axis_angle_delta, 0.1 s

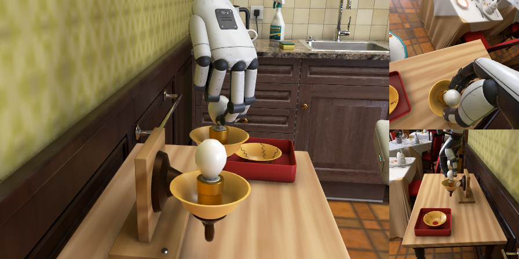R 521 407 208, 24 -22 -94, -65 69 -33, 48, tips 21 32 177, 34 101 178, 8 101 178, -14 57 94, -30 55 84. Camera 332 1119 413, 30 -90 -33, -95 -32 1

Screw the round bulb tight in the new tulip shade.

position: 0.0 0.0 -0.1; rotation: -0.08 -0.02 1.00 19.6; gripper: 4.8; thumb: 0.0 0.0 0.0; ring: 0.0 0.0 -0.1; little: 0.0 0.0 -0.1
